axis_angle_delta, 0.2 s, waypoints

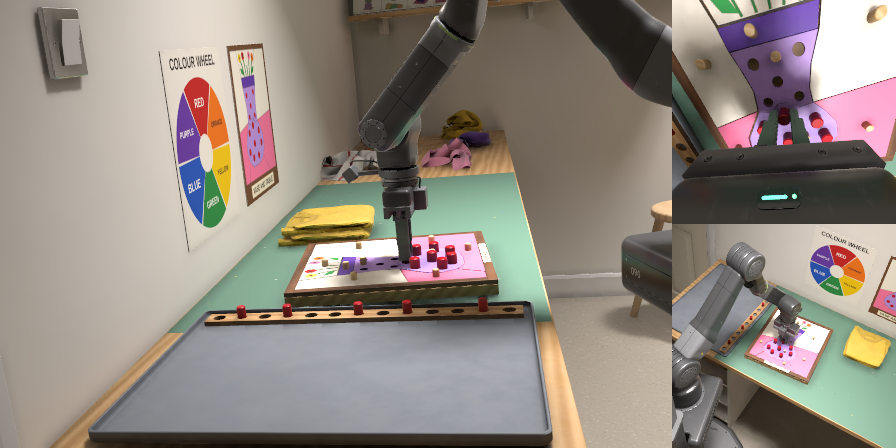R 461 -335 49, 0 0 -100, -36 -93 0, 17. Base. Camera 733 960 420, -11 -97 -23, -98 14 -10

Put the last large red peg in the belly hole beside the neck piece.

position: 0.0 -0.1 -0.4; rotation: -0.58 -0.82 -0.02 0.1; gripper: 1.0
